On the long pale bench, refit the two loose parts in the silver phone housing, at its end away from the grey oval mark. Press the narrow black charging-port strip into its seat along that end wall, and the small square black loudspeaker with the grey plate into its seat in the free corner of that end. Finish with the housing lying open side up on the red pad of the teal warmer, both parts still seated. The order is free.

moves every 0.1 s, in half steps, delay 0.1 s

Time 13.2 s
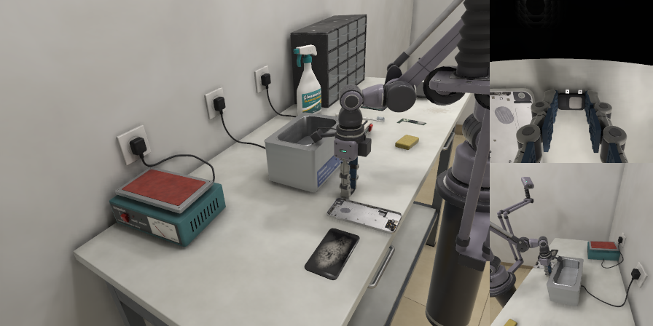C528 R552626441500600500560500580029

R511472480498470501500
R519480468495448503500
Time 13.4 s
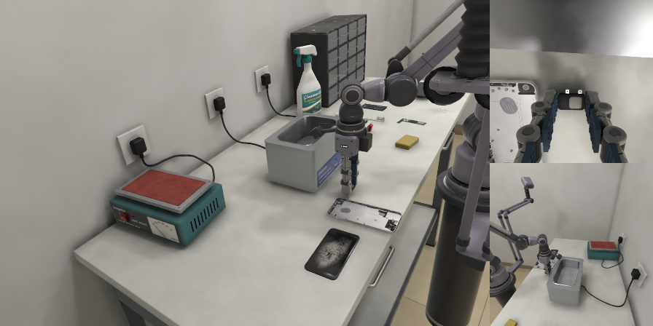C528 R552623440500600500556501583029

R523488456495430503500
R527492449493420502500
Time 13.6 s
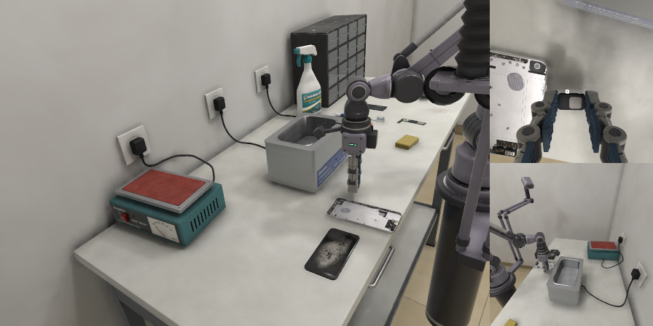C528 R555621436499600498536503593029

R528494445492416500500
R530496448492414500500
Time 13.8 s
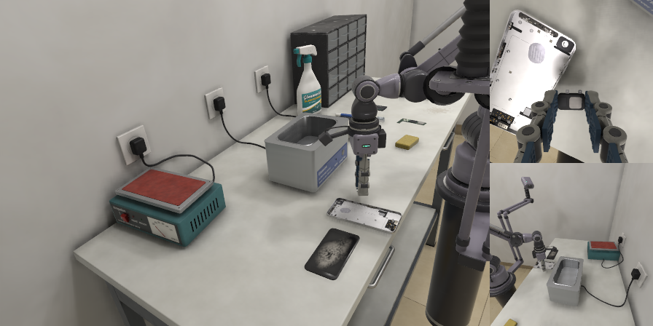C528 R558620431499600495505505600029

R530496448492414498500
R530496448493416496500
